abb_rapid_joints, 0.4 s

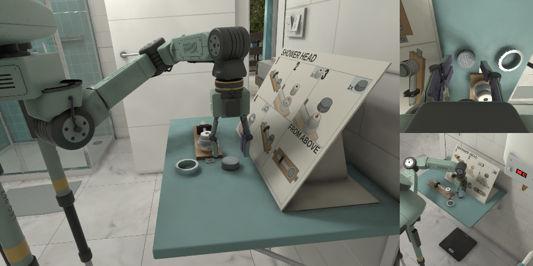R joints -46 111 76 113 66 94 -155, 632 -108 52, 0 0 -100, -100 10 0, 61. Torso joints 526. Camera 483 -644 327, 13 92 -38, 98 -17 -6
MoveAbsJ [-46.2,110.5,76.1,113.3,65.7,94.2,-154.8], vmax, fine, tool0;
g_MoveTo 61.0;
Set_torso [525.9];

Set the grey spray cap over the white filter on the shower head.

MoveAbsJ [-46.3,109.9,77.3,114.2,66.7,93.0,-155.1], vmax, fine, tool0;
